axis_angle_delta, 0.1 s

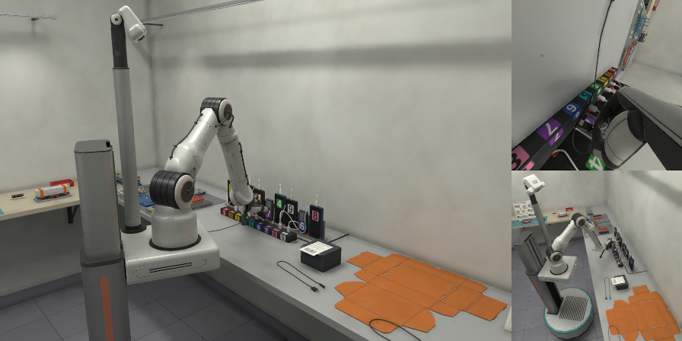R 576 477 865, 89 22 -41, -33 92 -22, 0, tips 24 56 155, 27 74 157, 10 64 90, -14 60 80, -31 59 73. Base. Camera -144 -1293 1538, 35 91 -24, 93 -36 -1

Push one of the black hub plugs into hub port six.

position: 0.0 0.0 0.0; thumb: 0.1 0.5 -0.3; index: 0.1 -0.5 -0.3; middle: 0.0 0.0 0.0; ring: 0.0 0.0 0.0; little: 0.1 0.0 0.0
base: 0.0 0.0 0.0
